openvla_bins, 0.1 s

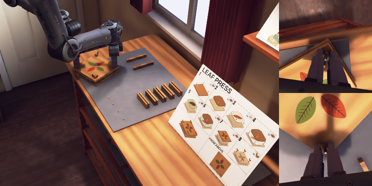R -129 -154 1651, 0 76 65, -12 -65 75, 13. L -321 -147 1641, -1 76 65, -12 -65 75, 14. Base. Camera 1024, 1 -76 -65

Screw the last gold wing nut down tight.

128 128 128 128 158 155 0 128 128 128 128 158 154 1 128 128 128
